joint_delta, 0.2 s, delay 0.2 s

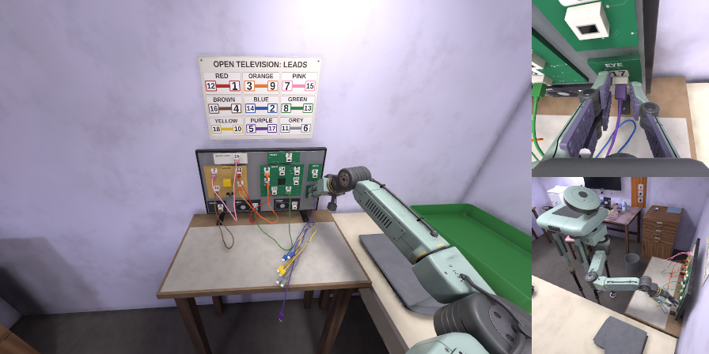R joints 75 91 -76 88 91 -56 16, 879 -250 155, 72 17 -67, 4 -98 -21, 22. Torso joints 603. Base. Head -3 27. Camera 247 -5 563, 89 -5 -45, -5 -100 0

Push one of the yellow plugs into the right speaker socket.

R539496510551497491516545 B500500500
